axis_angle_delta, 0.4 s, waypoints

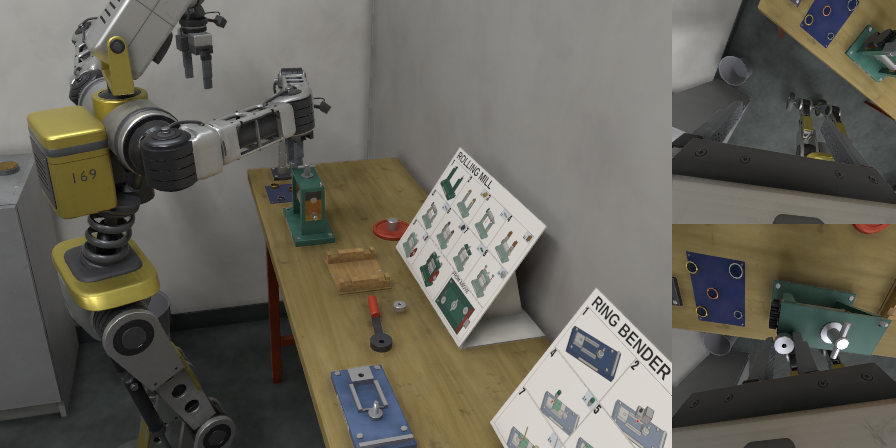R 484 105 163, 1 0 -100, 3 -100 0, 26. L 339 343 342, 0 0 -100, 0 -100 0, 110. Base. Camera -307 -1277 815, 49 74 -46, 83 -55 1

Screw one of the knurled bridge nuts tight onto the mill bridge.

right position: -0.2 -0.1 0.0; rotation: 0.01 0.00 -1.00 51.0; gripper: 2.0
left position: 0.0 0.0 0.0
base: 0.0 0.0 0.0
